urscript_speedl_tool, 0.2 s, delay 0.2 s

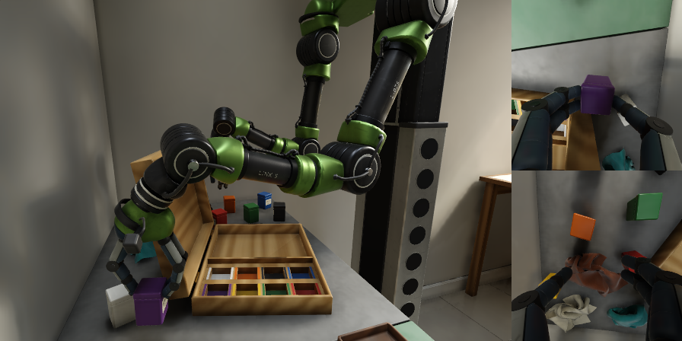R -143 261 970, 0 100 0, 54 0 -84, 70, tips 0 -44 145, 12 43 146, -12 42 146. L -177 285 397, -1 100 0, -100 -1 -8, 39, tips 0 28 145, 12 -28 146, -12 -28 146. Base. Camera 399, 0 22 98, 100 0 0

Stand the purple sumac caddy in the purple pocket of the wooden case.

speedl(in_tool([0.000, 0.000, 0.000, 0.00, 0.00, 0.00]), a=5) # right
rq_move(113) # right
set_thumb([0.000, 0.000, 0.000]) # right
set_index([0.000, 0.000, 0.000]) # right
set_middle([0.000, 0.000, 0.000]) # right
speedl(in_tool([-0.036, -0.154, -0.010, 0.00, 0.00, 0.00]), a=5) # left
rq_move(205) # left
set_thumb([0.000, 0.000, 0.000]) # left
set_index([0.000, 0.000, 0.000]) # left
set_middle([0.000, 0.000, 0.000]) # left
set_base([0.000, 0.000, 0.00])
